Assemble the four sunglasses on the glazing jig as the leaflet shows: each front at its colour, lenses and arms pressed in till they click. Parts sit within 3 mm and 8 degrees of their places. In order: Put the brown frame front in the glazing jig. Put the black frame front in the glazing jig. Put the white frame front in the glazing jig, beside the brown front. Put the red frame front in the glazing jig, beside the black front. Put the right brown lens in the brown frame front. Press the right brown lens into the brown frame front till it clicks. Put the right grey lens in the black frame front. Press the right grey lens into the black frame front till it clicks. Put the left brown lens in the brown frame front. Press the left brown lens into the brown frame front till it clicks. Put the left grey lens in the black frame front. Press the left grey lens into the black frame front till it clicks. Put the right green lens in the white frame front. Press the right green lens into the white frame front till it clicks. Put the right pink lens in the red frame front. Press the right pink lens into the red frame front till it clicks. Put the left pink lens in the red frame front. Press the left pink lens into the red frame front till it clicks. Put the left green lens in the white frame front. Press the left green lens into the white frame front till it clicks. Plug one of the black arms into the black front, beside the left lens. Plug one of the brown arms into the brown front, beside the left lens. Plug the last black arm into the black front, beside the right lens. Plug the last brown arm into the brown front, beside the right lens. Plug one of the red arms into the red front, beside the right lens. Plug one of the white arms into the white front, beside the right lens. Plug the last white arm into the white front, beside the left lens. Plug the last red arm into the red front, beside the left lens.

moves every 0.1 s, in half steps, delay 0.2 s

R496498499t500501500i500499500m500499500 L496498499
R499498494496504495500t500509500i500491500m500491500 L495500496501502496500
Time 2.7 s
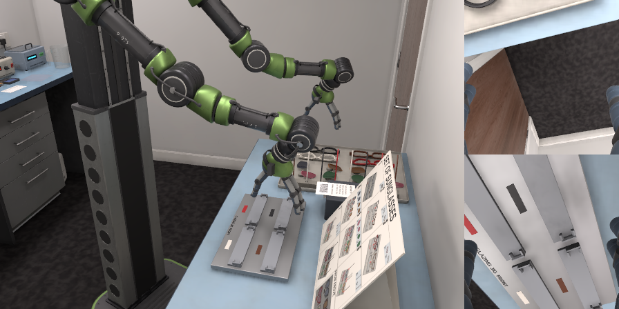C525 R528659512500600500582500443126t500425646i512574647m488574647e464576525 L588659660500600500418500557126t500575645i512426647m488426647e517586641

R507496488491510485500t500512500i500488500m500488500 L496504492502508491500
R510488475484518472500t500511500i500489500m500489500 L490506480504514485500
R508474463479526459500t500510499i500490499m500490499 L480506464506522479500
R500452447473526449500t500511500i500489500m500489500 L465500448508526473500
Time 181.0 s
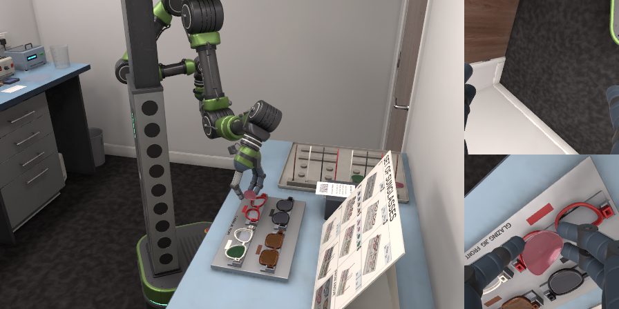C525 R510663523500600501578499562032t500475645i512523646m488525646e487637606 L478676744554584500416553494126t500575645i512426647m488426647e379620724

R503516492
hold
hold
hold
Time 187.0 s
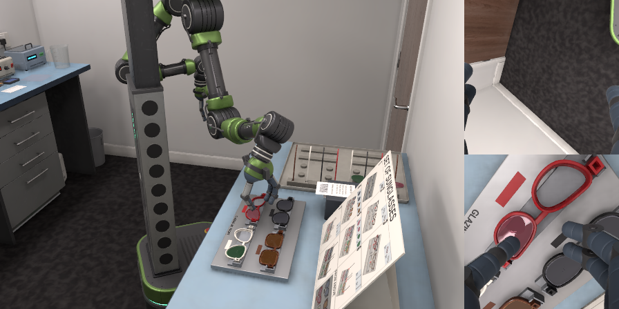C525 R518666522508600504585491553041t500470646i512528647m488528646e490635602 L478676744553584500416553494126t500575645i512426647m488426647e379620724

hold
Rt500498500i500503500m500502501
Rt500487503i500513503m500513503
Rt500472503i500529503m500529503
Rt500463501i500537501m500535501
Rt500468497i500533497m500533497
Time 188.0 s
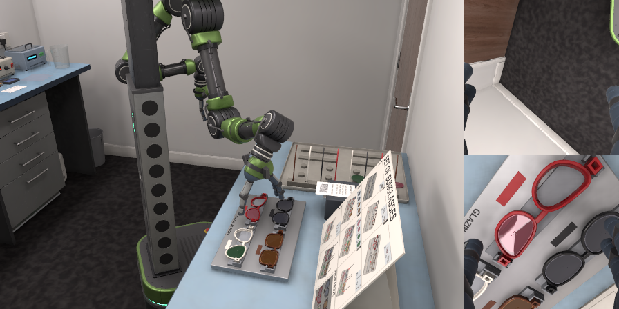C525 R518666522508600505585491553126t500427646i512572647m488572647e490635602 L478676744553584500416553494126t500575645i512426647m488426647e379620724

R515484504496494499500
R534468508491488495500
R566442513485480493500
R593422516483474492500
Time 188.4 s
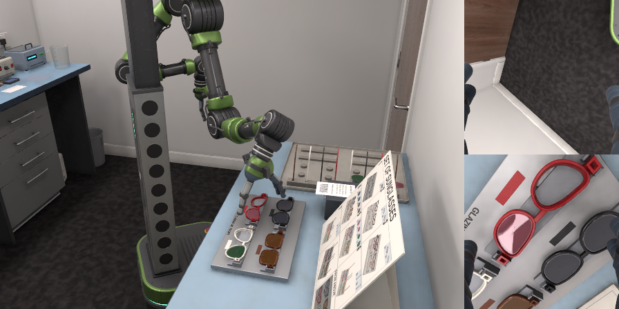C525 R520664523508600503583492555126t500425646i512574647m488574647e491635602 L478676744554584500416553494126t500575645i512426647m488426647e379620724

R618408517483470492500
R634402520486468492500
R643402521488468493500
R648404521490468493500
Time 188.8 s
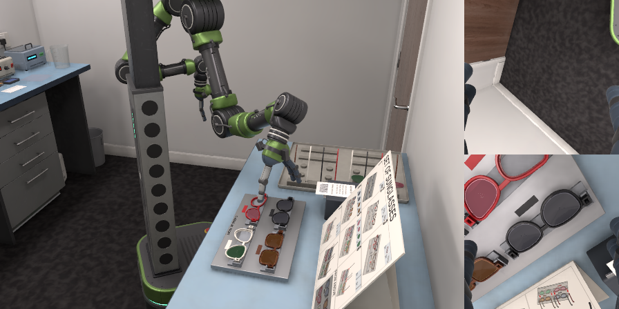C525 R537651525512599496573494568126t500425646i512574647m488574647e497633601 L478676744554584500416553494126t500575645i512426647m488426647e379620724

R653408521494468495500
R654412523497466498500
R657416522500466500500
R657420522502466501500
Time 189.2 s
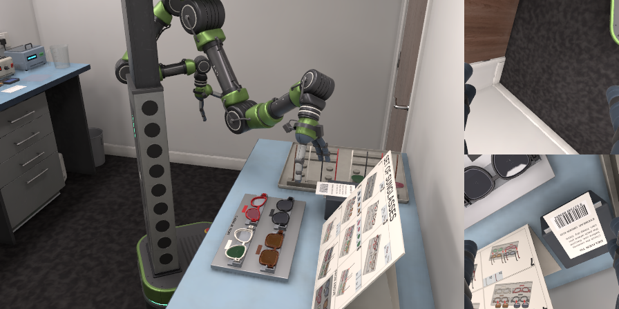C525 R561637527515599494560496580126t500425646i512574647m488574647e511626597 L478676744553584500416553494126t500575645i512426647m488426647e379620724

R663426522504466505500
R663432522507464508500
R658442521510464513500
R647452519512464514500
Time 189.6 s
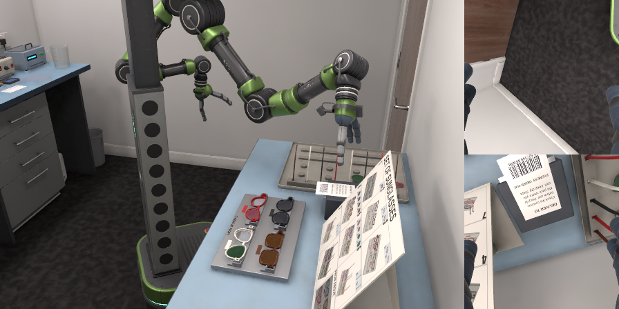C525 R587625531513599499544495590126t500425646i512574647m488574647e528612593 L478676744553584500416553494126t500575645i512426647m488426647e379620724

R616464516512468514500
R583476513509476512500
R544486509507484508500
R519492505
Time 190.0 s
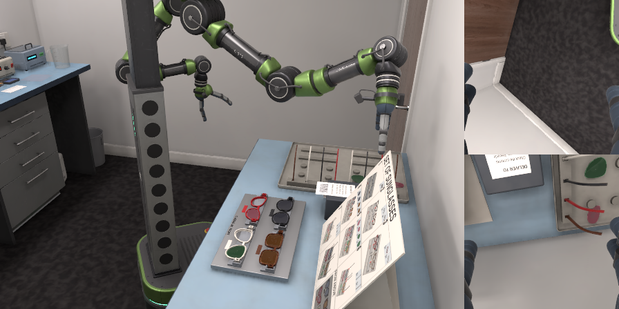C525 R608619533504600507527492596126t500425646i512574647m488574647e543593590 L478677744553585500416553493126t500575645i512426647m488426647e379620724

hold
hold
hold
hold
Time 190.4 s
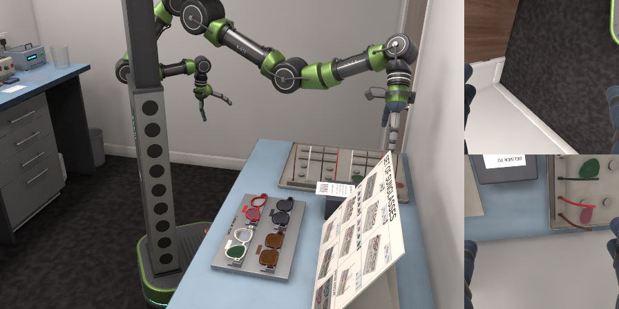C525 R611618534502600509524491597126t500425646i512574647m488574647e545589590 L478676744553585500416553493126t500575645i512426647m488426647e379620723

hold
hold
R496498499
hold
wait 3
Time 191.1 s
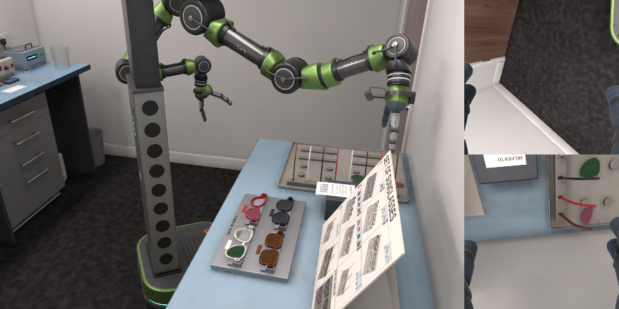C525 R611618534502600509524491597126t500425646i512574647m488574647e545589589 L478676744553585500416553494126t500575645i512426647m488426647e379620724

B503504504
B510514515
B518526528
B525536538
B527539541
